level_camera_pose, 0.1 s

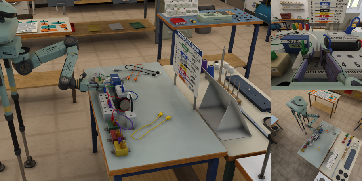R -210 978 1815, 95 20 24, 25 -1 -97, 18. Base. Camera 1060, 1 49 87, 100 -1 0
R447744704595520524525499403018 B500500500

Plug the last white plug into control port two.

R447745704595519523524499403033
